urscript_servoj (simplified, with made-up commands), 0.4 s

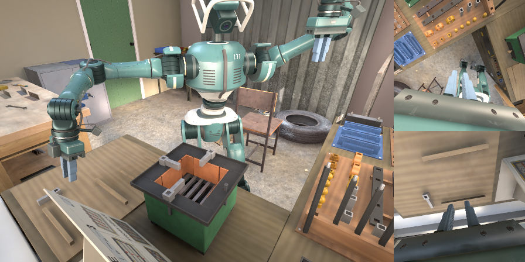R joints 114 81 -122 82 -95 74 48, 441 -588 154, 15 -16 -98, 72 69 0, 25. L joints 136 49 -98 97 -56 113 -128, 379 248 451, 0 1 -100, -1 -100 -1, 13. Torso joints 423. Base. Camera 1016 -297 574, -86 17 -48, 20 98 -2
right: servoj([1.9957, 1.4204, -2.1323, 1.4350, -1.6535, 1.2859, 0.8334])
right: rq_move(196)
left: servoj([2.3791, 0.8626, -1.7113, 1.6933, -0.9728, 1.9788, -2.2349])
left: rq_move(226)
set_torso([0.423])
set_base([0.000, 0.000, 0.0000])

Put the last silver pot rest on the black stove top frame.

right: servoj([1.9016, 1.5308, -2.1393, 1.3039, -1.6644, 1.1119, 0.6327])
set_base([0.000, 0.000, -0.0004])
